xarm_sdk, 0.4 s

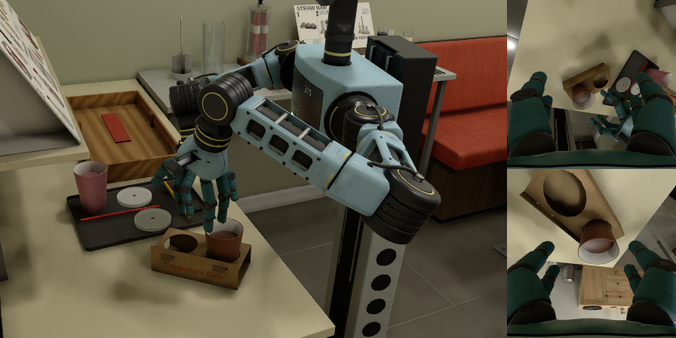R 367 133 165, -14 35 -93, -92 -39 0, 95, tips 19 -55 131, 19 56 131, -19 56 131, -19 -55 131. L 428 286 271, 22 -27 -94, 60 -72 35, 112, tips 19 65 131, 19 -66 132, -19 -66 131, -19 66 131. Base. Camera 544 1107 769, -24 -85 -47, -97 24 5
right.set_servo_cartesian([366.8, 133.0, 165.1, -179.9, 22.1, -67.2])
right.set_gripper_position(723)
right.move_thumb(19.1, -55.5, 130.8)
right.move_index(18.6, 55.7, 131.2)
right.move_middle(-18.6, 55.7, 131.1)
right.move_ring(-18.6, -55.3, 131.2)
left.set_servo_cartesian([428.0, 285.6, 271.4, 159.7, 0.1, 40.0])
left.set_gripper_position(850)
left.move_thumb(18.6, 65.4, 130.9)
left.move_index(18.6, -66.0, 131.5)
left.move_middle(-18.6, -65.6, 131.0)
left.move_ring(-18.6, 65.5, 131.1)
base.move(0.0, 0.0, 0.0)

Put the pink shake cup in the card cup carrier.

right.set_servo_cartesian([430.3, 60.9, 166.7, -179.8, 22.2, -86.3])
right.set_gripper_position(727)
right.move_thumb(19.1, -55.7, 130.8)
right.move_index(18.6, 56.1, 131.2)
right.move_middle(-18.6, 56.1, 131.1)
right.move_ring(-18.6, -55.4, 131.1)
left.set_servo_cartesian([428.1, 285.2, 271.5, 159.8, 0.1, 40.0])
left.move_index(18.6, -65.9, 131.6)
left.move_middle(-18.6, -66.0, 131.5)
left.move_ring(-18.6, 65.3, 131.6)
base.move(-0.1, 0.0, 0.0)
